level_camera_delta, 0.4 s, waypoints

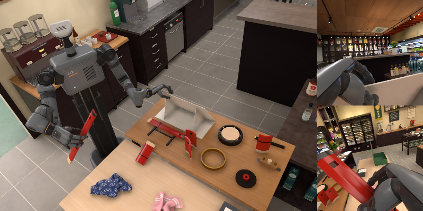R -493 895 789, 60 67 43, 57 1 -82, 23, tips 21 16 126, 26 70 127, 6 40 103, -15 69 123. L -54 1112 1292, 75 66 -11, -54 50 -68, 23, tips 17 -27 124, 25 -67 125, 6 -67 124, -14 -68 121. Base. Camera 1361, -8 68 73, 99 12 0

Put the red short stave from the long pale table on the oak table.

R501500500500500500485t500515498i499491499m500502502r501494499 L500500500500500500486t500492500i500508500m500508500r500508500 B500500500
